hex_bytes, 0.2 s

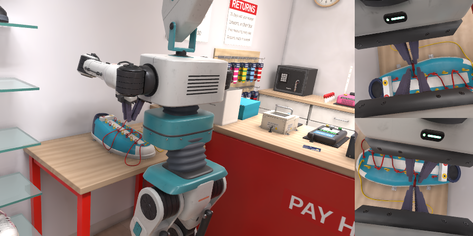R -209 458 1588, -33 93 -14, -73 -16 66, 7. L -235 457 1559, 6 95 29, 74 16 -66, 20. Base. Camera 1357, 3 26 96, 100 -10 0

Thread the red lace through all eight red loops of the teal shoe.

7FD7FD7F68097E87F2FF380F7FF806800800800D73800800800
